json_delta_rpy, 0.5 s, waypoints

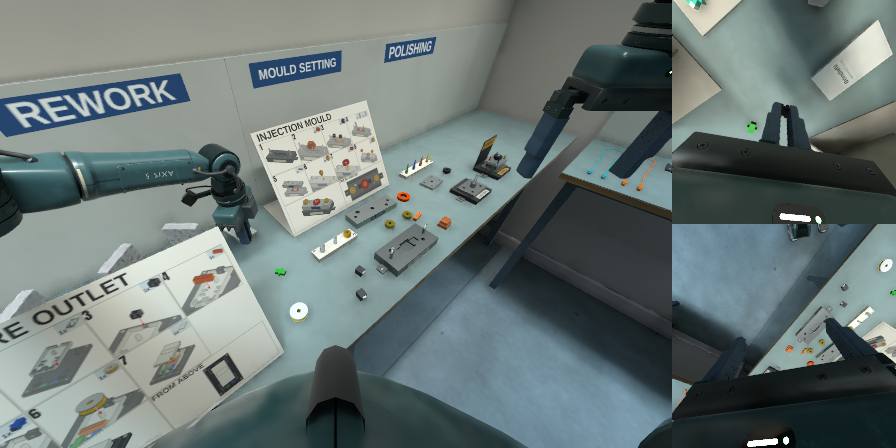R 385 -300 368, 0 0 -100, 0 100 0, 110. L 545 227 76, 1 0 -100, 100 -7 1, 10. Base. Head 0 43. Camera 112 0 524, 73 0 -68, 0 -100 0

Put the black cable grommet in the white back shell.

{"right": {"position": {"x": -0.1, "y": -0.3, "z": 0.1}}, "left": {"position": {"x": -0.1, "y": -0.1, "z": 76.3}, "rotation": {"roll": -0.4, "pitch": 0.4, "yaw": 4.0}, "grip": 0.06}, "base": {"forward": -0.1, "left": 0.2, "turn_left": 0.0}}
